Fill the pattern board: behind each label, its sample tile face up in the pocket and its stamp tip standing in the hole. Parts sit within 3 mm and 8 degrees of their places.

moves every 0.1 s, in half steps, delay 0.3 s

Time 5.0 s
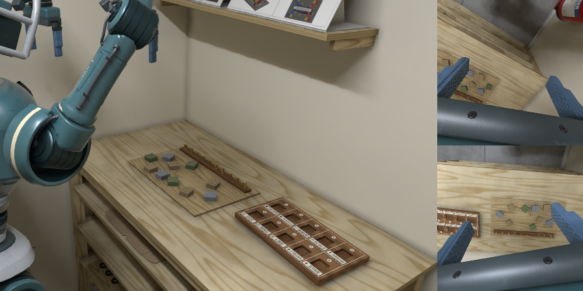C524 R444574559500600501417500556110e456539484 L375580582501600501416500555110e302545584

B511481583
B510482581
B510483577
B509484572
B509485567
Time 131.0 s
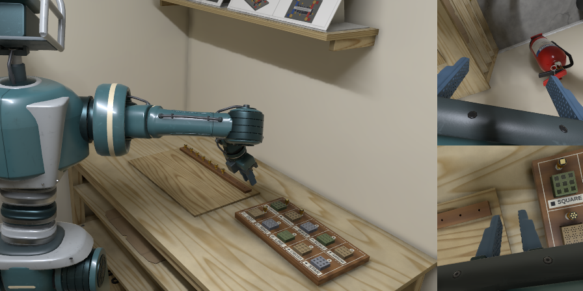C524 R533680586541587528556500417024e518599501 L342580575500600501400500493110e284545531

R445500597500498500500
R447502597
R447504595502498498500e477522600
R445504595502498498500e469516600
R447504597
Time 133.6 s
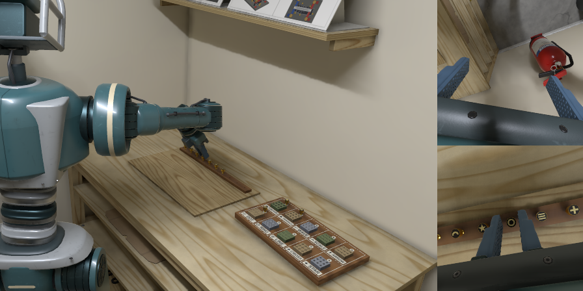C524 R494691653540586530560500420019e496619569 L342580575500600501400500493110e284545531

hold
R500488500
R502472496
R512456482e524472482
R522454462
R537462438
R549472419498502500500
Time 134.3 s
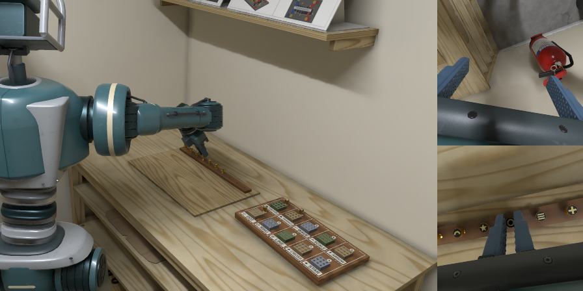C524 R494689653540586530560500420012e496618568 L342580576500600501400500493110e284545531

R557480405
R559484401
R559490399500502500500
R561494399
R561496401500502502500
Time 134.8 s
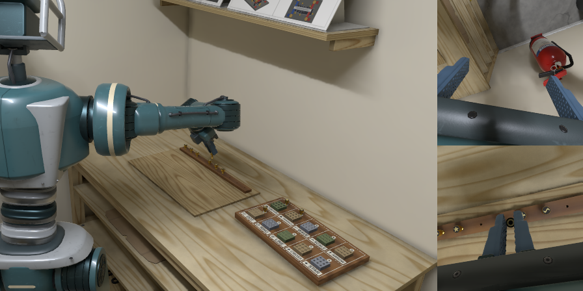C524 R504680636541586530559500419012e510612552 L342580576500600501400500493110e284545531

R559496401
R559498399498502500500
R559500401e507476398
R559502401500502500500e499482398
R559502401e491478398
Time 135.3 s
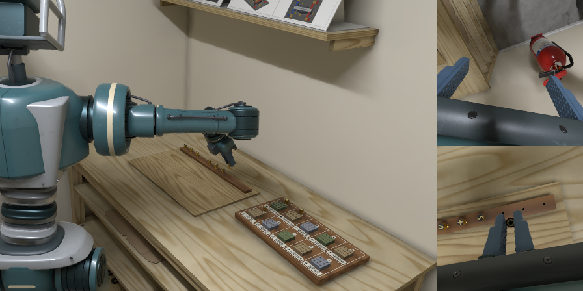C524 R520678609540587529558501419012e519606525 L342580576500600501400500493110e284545531

R559504399500502500500
R559506399
R557508401500502500500
R559510401
R559514405500502500500e473480438
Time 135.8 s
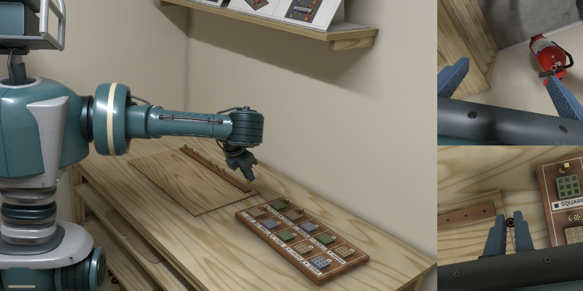C524 R536678583541586529557500418012e518599499 L342580575500600501400500493110e284545531

R555518409e475484450
R547520423500502500500e480490464
R537522436
R524522460
R514522474
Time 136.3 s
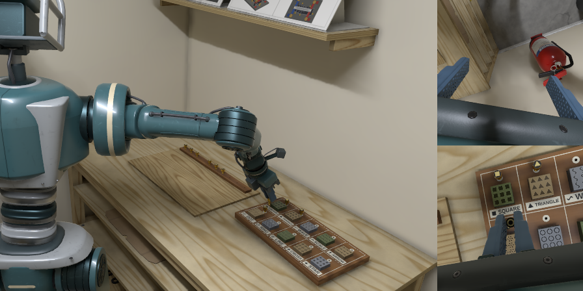C524 R551681558542586528556500417012e511593481 L342580575500600501400500493110e284545531

R506514490
R502506496
hold
hold
R500502500
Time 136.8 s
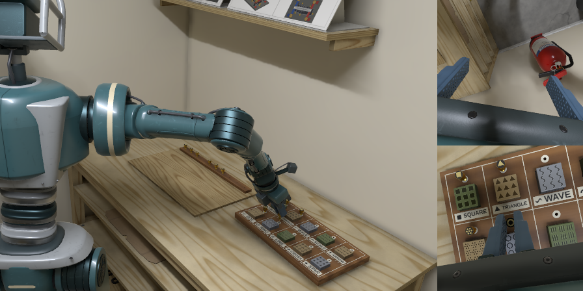C524 R557687548542586528556500417012e510592478 L342580575500600501400500493110e284545531

R498504500
R498506500
R498506500
R500508498
R500508500
hold
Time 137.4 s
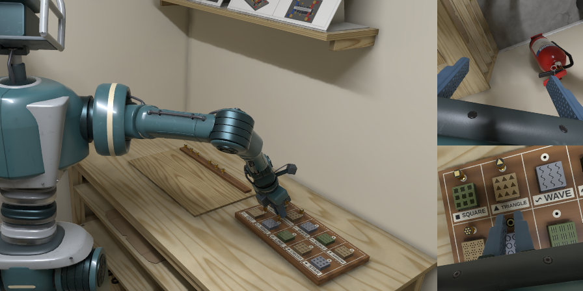C524 R556688547542586528555500417012e510593478 L342580575500600501400500493110e284545531

hold
R500500500
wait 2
R500502500
R500504500
R500506500
R500504500500500500512
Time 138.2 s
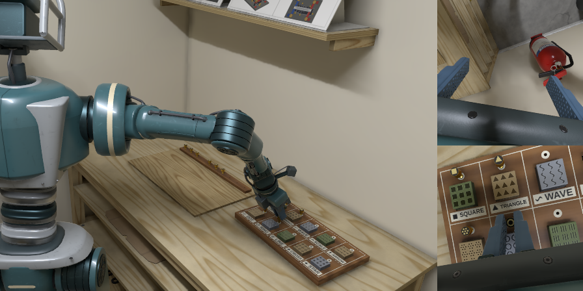C524 R556689547542586528556500417012e510594478 L342580575500600501400500493110e284545531

hold
hold
hold
hold
hold
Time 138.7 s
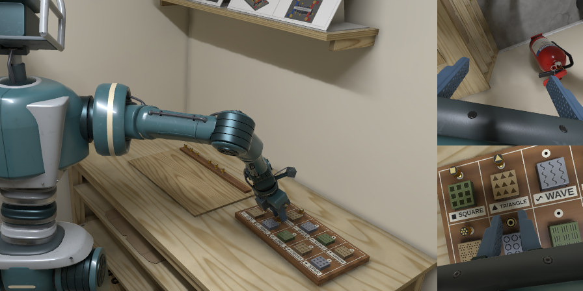C524 R556690547542586528556500417024e510594479 L342580575500600501400500493110e284545531

R500486500
R498472504
R488462524
R473464546
R461470570
R451478585500498500500
R445484597
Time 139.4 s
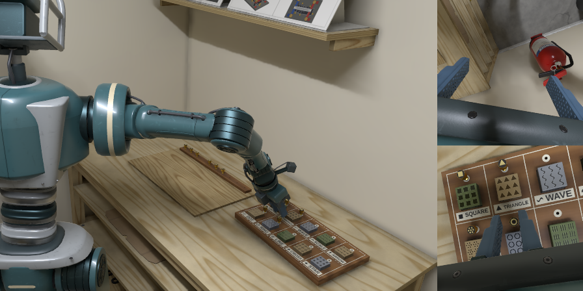C524 R555685549542586528555500417024e510592478 L342580575500600501400500493110e284545531

R443488599
R443492601500498500500
R443494601
R443496601
R443498601500498500500
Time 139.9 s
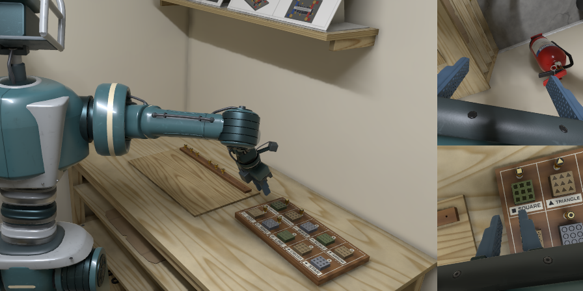C524 R543679571542586528556500417024e515596489 L342580575500600501400500493110e284545531

R443500601
R443502601500498500500
R443504601
R443506599500498500500
R441508599
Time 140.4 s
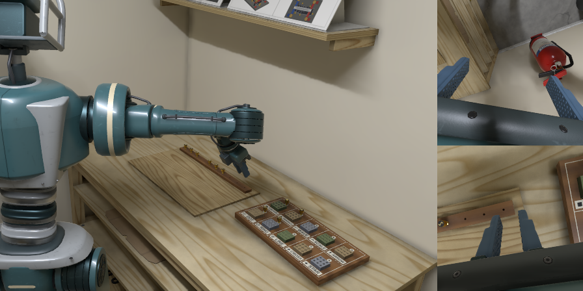C524 R528678598541587529558500418024e520603513 L342580575500600501400500493110e284545531

R443510599500498500500e469520606
R445510597
R447510595
R453516579500498500500
R463518564
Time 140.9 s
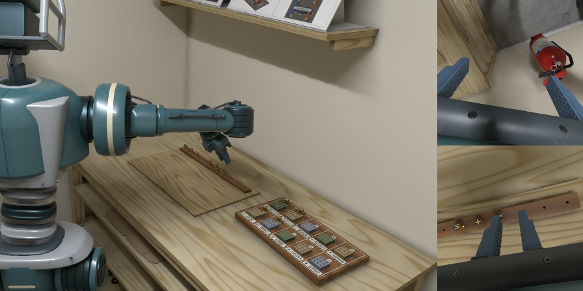C524 R512680624540587529558500419024e515610541 L342580575500600501400500493110e284545531

R475518544
R486518528
R494512512
hold
hold
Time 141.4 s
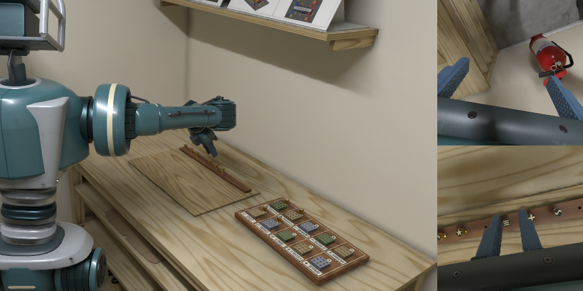C524 R501684643540587529559499419024e505614560 L342580576500600501400500493110e284545531

R500500500
R500502500
R500512500
R498522498
R498526498
R500522500
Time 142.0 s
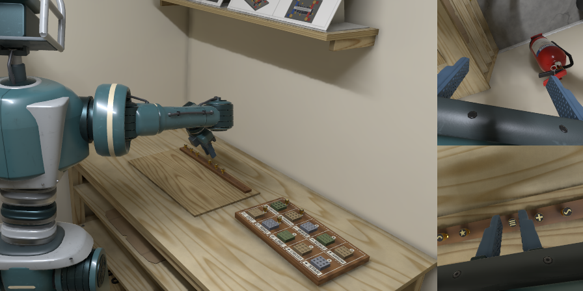C524 R501686645540587529559500420024e503615561 L342580575500600501400500493110e284545531

R500512500
R500506500502500500483
R500504498
hold
R500502500
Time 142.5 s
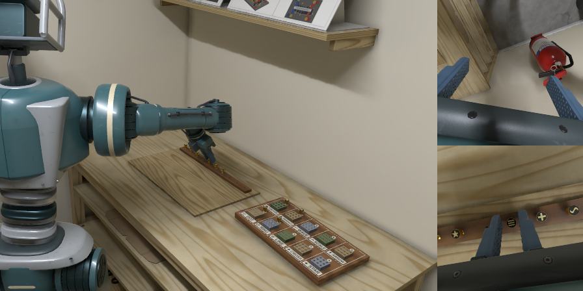C524 R500691645540587529559500420024e502617562 L342580576500600501400500493110e284545531

hold
hold
R500488500
R502474498
R510458484
R520456466
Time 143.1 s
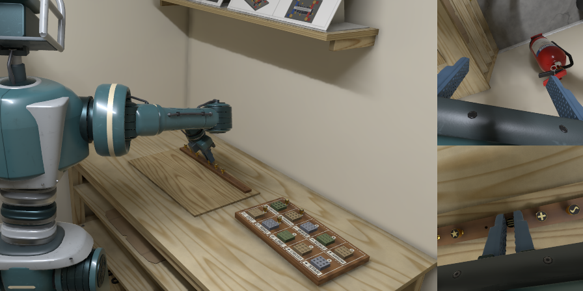C524 R500691644540587530559500420012e503617562 L342580575500600501400500493110e284545531

R535462442
R547472423
R555478409498502500500
R557484405
R557490403
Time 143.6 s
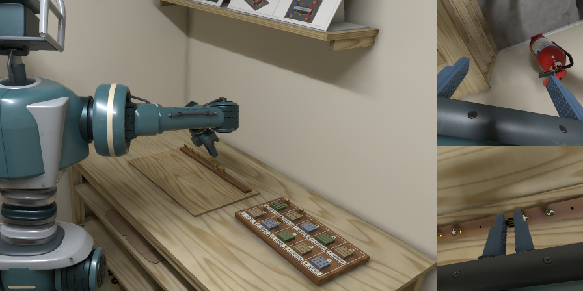C524 R504682638540586530560500420012e509613554 L342580576500600501400500493110e284545531

R557492403500502500500
R557494403
R557494403
R557496403498502500500e505474400
R557498403e497480400
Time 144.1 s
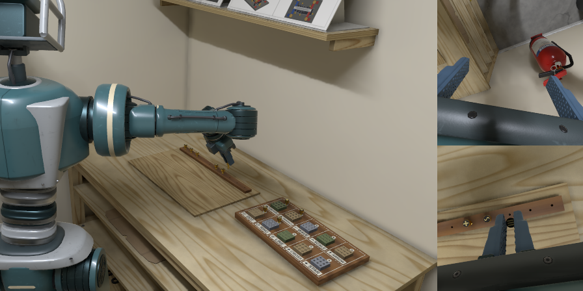C524 R519678613541587529559500419012e519607529 L342580576500600501400500493110e284545531

R557500403
R557502403500502500500
R557502403
R557502403500502500500
R557504403
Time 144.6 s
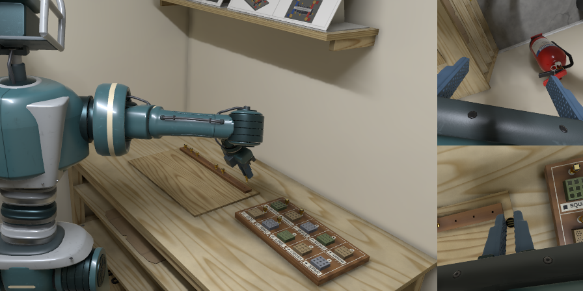C524 R534677588541587529558500418012e519601503 L342580575500600501400500493110e284545531

R557508403500502500500e469478432
R559508405e471484444
R557512405
R555514409500502500500
R551518413
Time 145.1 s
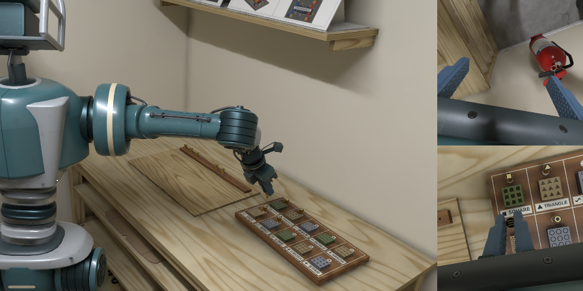C524 R549678562542586528557500418012e512594483 L342580575500600501400500493110e284545531

R545518427
R535520440
R522524460
R514524476
R506514492500502500500
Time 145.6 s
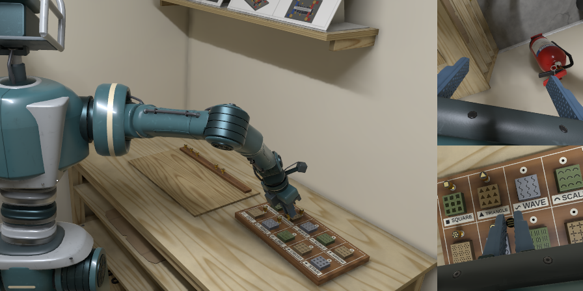C524 R563682539542586528556500417012e506589474 L342580575500600501400500493110e284545531

R502504498
hold
hold
R498502498
R498504498
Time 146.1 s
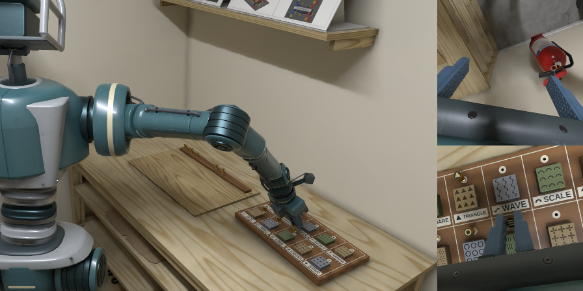C524 R566687533542586528555500417012e507590474 L342580576500600501400500493110e284545531

R498506498
R500506500
R500508500
R500508500
R500506500
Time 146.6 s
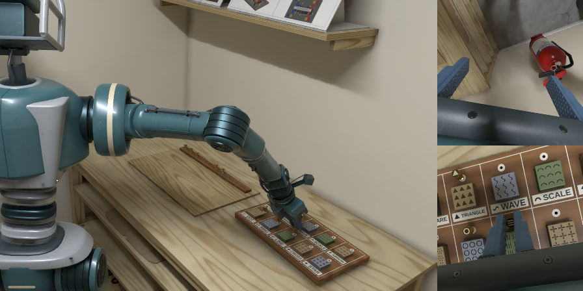C524 R566688533542586528555500416012e507590474 L342580575500600501400500493110e284545531

hold
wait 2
R500502500
R500504500
R500504500
R500504500500500500512
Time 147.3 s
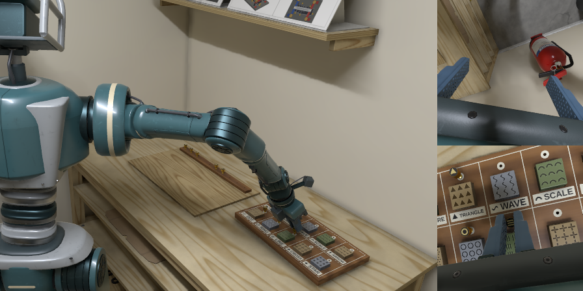C524 R566689533542586528555500416012e507591474 L342580575500600501400500493110e284545531

hold
hold
hold
hold
hold
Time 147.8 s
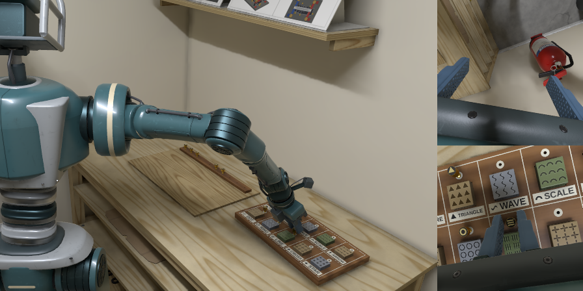C524 R566690533542586528555500416024e507592474 L342580575500600501400500493110e284545531

R500486500e496492496
R498472504e494484496
R488464522e492486492
R475464544500498500500
R463468568
R455476583500498498500
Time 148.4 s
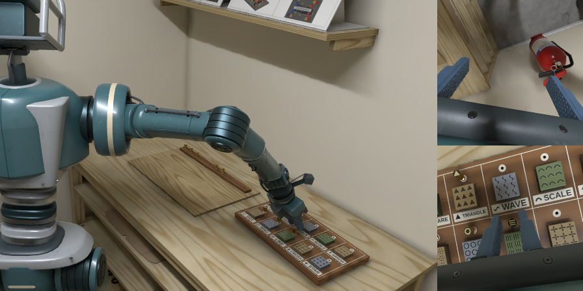C524 R566686533542586527555500416024e507590474 L342580575500600501400500493110e284545531

R449484595502498498500
R447488597502498498500
R445492599502498498500
R445494599502498498500
R445496599502498498500e529532562
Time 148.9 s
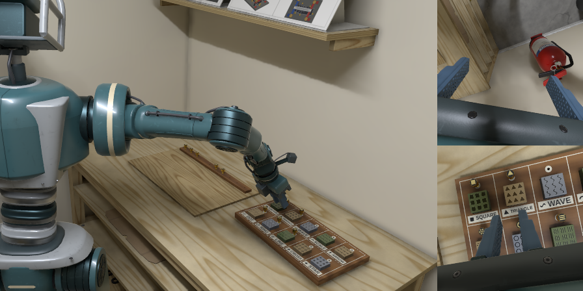C524 R555680553542586529556500417024e509591477 L342580575500600501400500493110e284545531

R445500599502498498500
R445500601502498498500
R445502599502498498500
R445504599
R445506599502498496500
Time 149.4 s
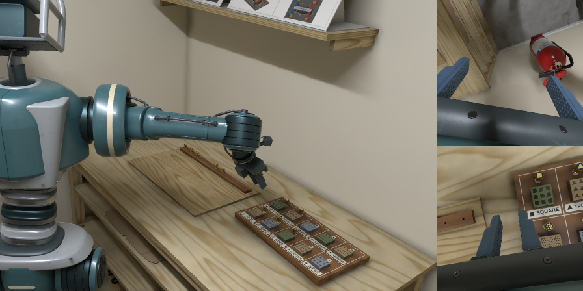C524 R540679579544585531558500418024e516599492 L342580575500600501400500493110e284545531

R445506599
R445508597
R447510595502498498500
R451514589
R457516575e479512584
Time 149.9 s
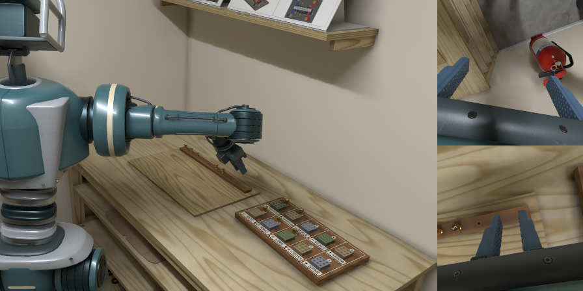C524 R526680605545583532559500419024e520605518 L342580575500600501400500493110e284545531

R465518562502498498500
R475516544
R486518526
R494510512
hold
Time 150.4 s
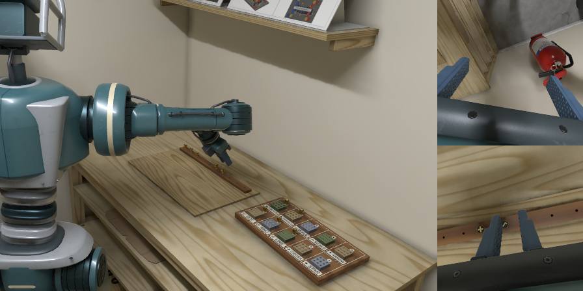C524 R515684626546582534560500420024e515609541 L342580576500600501400500493110e284545531

hold
R500500500
R500502500
R500512500
R500524500
R500526500
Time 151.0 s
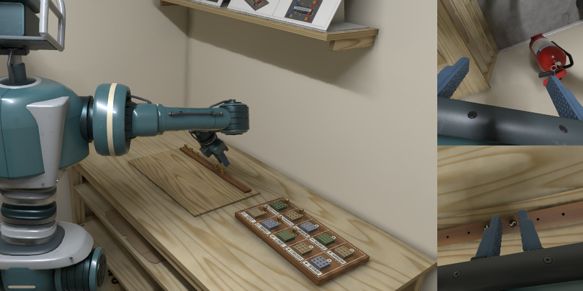C524 R513685628546582534560500420024e514611545 L342580575500600501400500493110e284545531

R500520500
R500514498
R500508498500500500483
R500504500
hold
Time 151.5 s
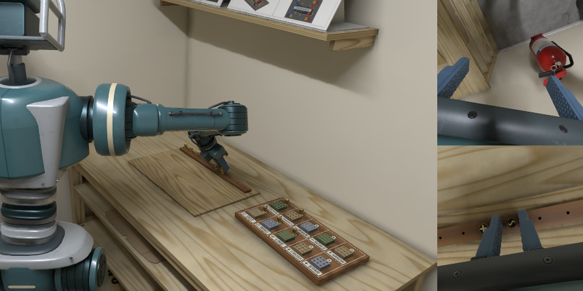C524 R513691628546582534560500420024e513612546 L342580576500600501400500493110e284545531

hold
hold
R500488500
R500470500
R504450496
R510440488
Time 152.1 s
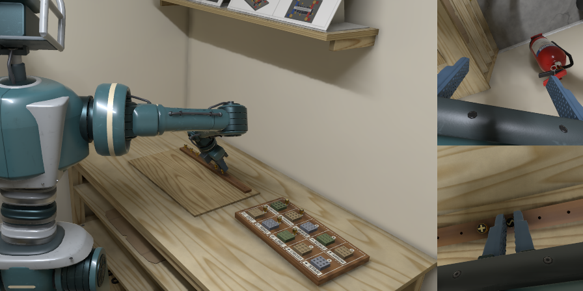C524 R513691628546582534560500420012e513612546 L342580575500600501400500493110e284545531

R530442466500502500500
R551450443
R567462427
R571470421500502500500
R573478417
